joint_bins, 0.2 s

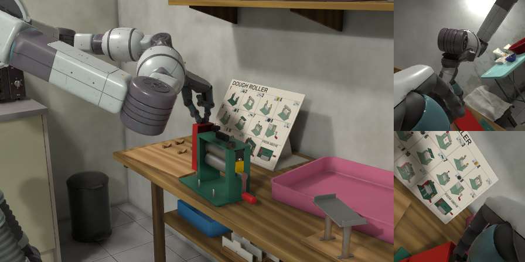R joints 72 39 -70 117 26 -97 50, 662 -121 1025, 7 -36 -93, 99 14 2, 1, tips 22 43 153, 25 72 155, 9 56 79. L joints 75 54 -68 93 140 -64 -79, 632 137 1091, -6 -52 -85, 11 84 -52, 40, tips 22 -28 153, 30 -88 155, 6 -88 154. Torso joints 548. Camera 60 -1564 1433, 36 89 -28, 93 -38 -1

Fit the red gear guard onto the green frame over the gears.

127 129 128 128 127 131 128 0 128 128 128 128 128 128 128 128 128 128 128 128 128 128 128 128 86 128 128 128 128 128 128 128 128 128 128
